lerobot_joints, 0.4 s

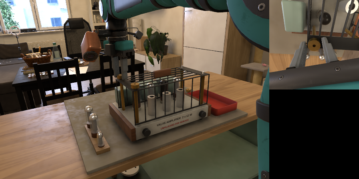R joints 25 4 90 0 86 -110, 643 -267 213, 0 0 -100, -100 7 0, 34. Camera 146 176 399, 65 -67 -35, -73 -68 -6
{"j1.pos": 24.7, "j2.pos": 4.1, "j3.pos": 89.6, "j4.pos": 0.0, "j5.pos": 86.3, "j6.pos": -110.4, "grip.pos": 31}

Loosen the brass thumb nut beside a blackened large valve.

{"j1.pos": 24.6, "j2.pos": 4.0, "j3.pos": 89.7, "j4.pos": 0.0, "j5.pos": 86.0, "j6.pos": -48.8, "grip.pos": 31}
